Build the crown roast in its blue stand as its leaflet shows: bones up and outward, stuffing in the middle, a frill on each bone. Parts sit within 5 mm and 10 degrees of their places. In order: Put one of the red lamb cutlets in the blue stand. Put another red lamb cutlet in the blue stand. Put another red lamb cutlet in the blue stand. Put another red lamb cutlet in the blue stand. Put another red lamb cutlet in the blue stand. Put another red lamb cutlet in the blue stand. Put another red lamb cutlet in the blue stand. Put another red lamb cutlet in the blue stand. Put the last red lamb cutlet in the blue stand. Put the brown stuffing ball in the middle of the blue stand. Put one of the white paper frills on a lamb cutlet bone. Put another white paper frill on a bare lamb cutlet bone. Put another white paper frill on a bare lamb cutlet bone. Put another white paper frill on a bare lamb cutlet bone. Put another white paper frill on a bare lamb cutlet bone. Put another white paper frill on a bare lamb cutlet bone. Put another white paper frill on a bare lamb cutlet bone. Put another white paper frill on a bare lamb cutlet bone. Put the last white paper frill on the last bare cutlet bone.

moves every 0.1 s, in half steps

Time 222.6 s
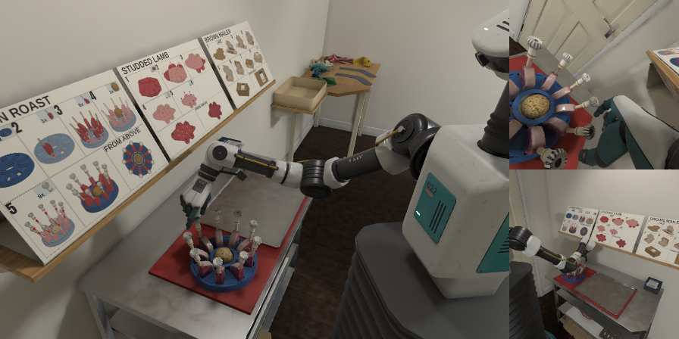C533 R460680456480598504460495408049t515503625i515591625m507543568r490540561l479539555e554643460

Rm500500506r500500503l500500502
Rm500501505r500500502l500500503
Rr500500502l500500504
Rr500500502l500500503
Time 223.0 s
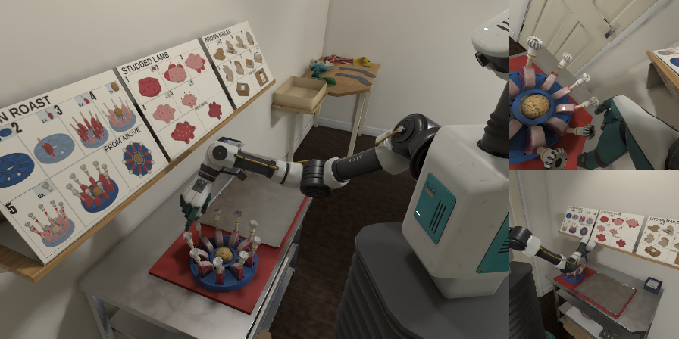C533 R460680456480598504460495408054t515500625i515595626m507544574r490540564l478539559e554643460

R501482503r500500502
R498458511501500498500r500500502
R506442538
R524446573501498498500
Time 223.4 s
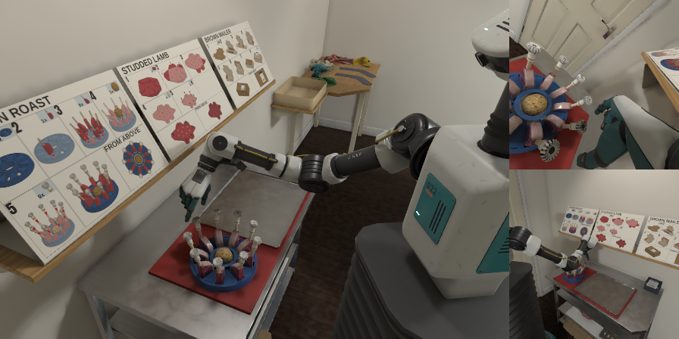C533 R461673461481598504460496408054t515500625i515595626m507544574r490540566l478539559e553640463

R542460604
R554472619498498499500
R557476621498500499500
R558478619
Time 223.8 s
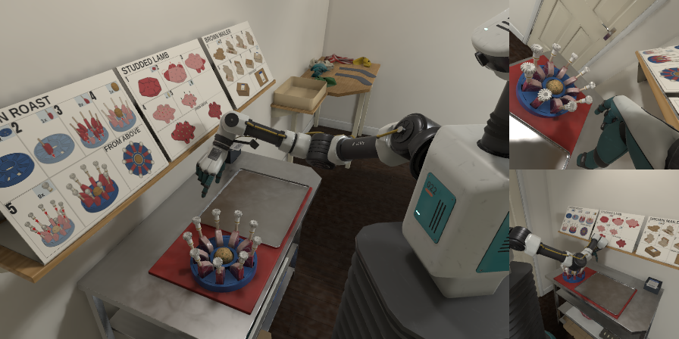C533 R472668485481598503461496408054t515500625i515595626m507544574r490540566l478539559e561629479

R553480609502502501500
R545484589501502503500
R531488558
R517494525
